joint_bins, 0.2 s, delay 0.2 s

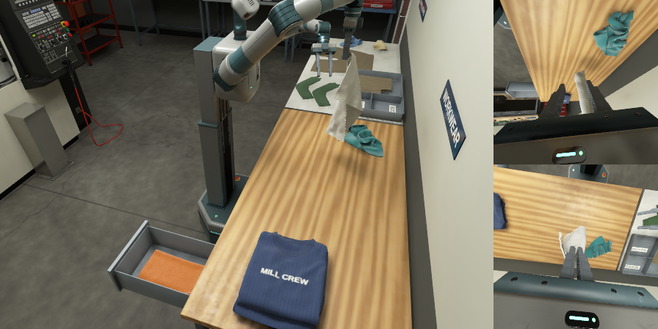R joints 138 19 -112 81 135 -95 56, 572 -85 1400, 0 0 -100, 2 100 0, 6. L joints 85 75 -71 135 105 -59 -9, 466 208 1178, 24 -63 -74, 94 35 0, 53. Torso joints 790. Base. Camera 640 -1539 1941, -27 73 -63, 94 33 -2

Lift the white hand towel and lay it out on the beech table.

131 125 121 125 132 130 146 9 127 124 130 130 124 138 134 105 128 128 128 128
